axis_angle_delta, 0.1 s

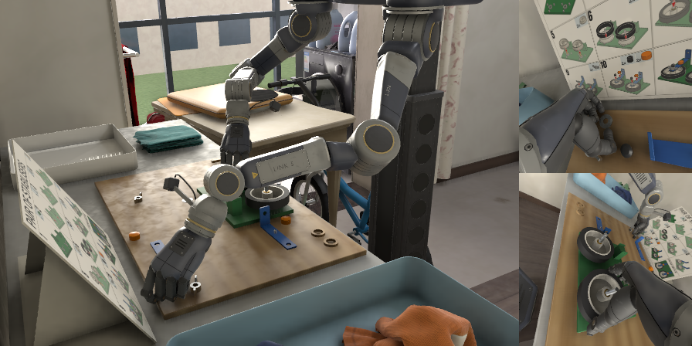R 381 -64 54, 0 -1 -100, 50 87 -1, 96, tips 15 -12 123, 22 110 122, 4 108 125, -13 104 121, -28 101 104. L 705 297 8, 11 -19 -98, -87 -50 -1, 20, tips 16 -22 107, 17 -71 108, 6 -43 74, -10 -40 67, -21 -39 60. Base. Camera 876 1076 555, -40 -84 -37, -90 44 -3

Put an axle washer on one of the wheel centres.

right position: 0.1 0.0 0.0; rotation: -0.82 -0.58 -0.01 0.1; gripper: 9.1; thumb: 0.0 2.5 0.4; index: -0.1 -1.5 0.5; middle: 0.0 -0.7 0.1; ring: 0.0 -0.3 0.1; little: 0.0 0.0 0.0
left position: 0.0 0.0 -0.1; rotation: 0.20 -0.98 0.10 0.2; gripper: 1.9; thumb: 0.0 -0.3 0.0; index: 0.0 0.2 0.0; middle: 0.0 0.0 -0.1; ring: 0.0 0.0 -0.1; little: 0.0 0.0 0.0
base: 0.0 0.0 0.0
